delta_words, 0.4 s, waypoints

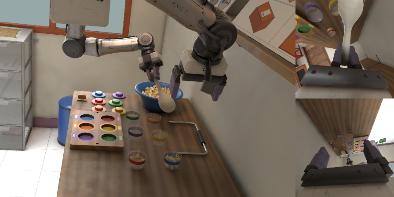R 153 302 796, -5 95 31, -99 0 -16, 94. L 93 509 1452, 28 67 -68, 82 -53 -19, 18. Base. Camera 775, 5 39 92, 99 -13 0

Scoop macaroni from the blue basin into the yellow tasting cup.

L left 6 up 13 away 70 tipaway 7 ccw 8 close 18
